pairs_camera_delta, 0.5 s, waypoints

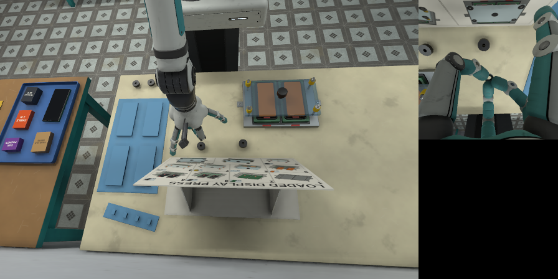R -47 -33 702, 9 40 91, -54 -75 38, 10, tips 0 -13 132, 94 -31 143, 8 10 132, -8 11 133, -94 -30 143. Base. Camera 739, -10 -39 -92

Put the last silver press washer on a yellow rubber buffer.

position x=+169 y=-40 z=+0 rotation rx=-0.8 ry=-5.3 rz=-13.4 grip=-10 thumb thumb_x=+0 thumb_y=+3 thumb_z=-2 index index_x=-1 index_y=+0 index_z=+0 middle middle_x=-2 middle_y=-2 middle_z=-2 ring ring_x=+2 ring_y=-3 ring_z=-4 little little_x=-1 little_y=+0 little_z=+0 | base forward=+0 left=+0 turn_left=+0.0
